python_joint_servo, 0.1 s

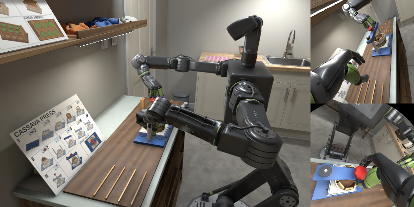R joints 90 9 -78 58 121 -107 -96, 464 -4 228, 0 0 -100, -90 45 0, 45, tips 15 16 125, 24 76 125, 6 76 125, -10 40 66, -21 39 59. L joints 98 96 -91 114 126 -56 -45, 390 335 238, 15 -21 -97, -56 79 -26, 41, tips 15 -19 124, 24 -74 126, 6 -75 126, -10 -40 66, -22 -39 60. Torso joints 432. Base. Camera 164 1076 699, 24 -88 -40, -96 -27 0
right.servo_j([1.571, 0.148, -1.362, 1.014, 2.115, -1.859, -1.669])
right.gripper.move(0.045)
right.move_thumb(0.015, 0.016, 0.125)
right.move_index(0.024, 0.076, 0.125)
right.move_middle(0.006, 0.076, 0.125)
right.move_ring(-0.010, 0.040, 0.066)
right.move_little(-0.021, 0.039, 0.059)
left.servo_j([1.708, 1.668, -1.590, 1.989, 2.203, -0.971, -0.794])
left.gripper.move(0.041)
left.move_thumb(0.015, -0.019, 0.124)
left.move_index(0.024, -0.074, 0.126)
left.move_middle(0.006, -0.075, 0.126)
left.move_ring(-0.010, -0.040, 0.066)
left.move_little(-0.022, -0.039, 0.060)
torso.move(0.432)
base.move(0.000, 0.000, 0.000)

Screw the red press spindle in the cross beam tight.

right.servo_j([1.599, 0.145, -1.411, 1.008, 2.141, -1.852, -1.694])
right.gripper.move(0.028)
right.move_thumb(0.015, 0.015, 0.125)
right.move_index(0.024, 0.075, 0.125)
right.move_middle(0.006, 0.074, 0.125)
right.move_ring(-0.010, 0.040, 0.065)
left.servo_j([1.709, 1.666, -1.587, 1.991, 2.201, -0.972, -0.788])
left.gripper.move(0.040)
left.move_little(-0.021, -0.039, 0.060)
torso.move(0.431)
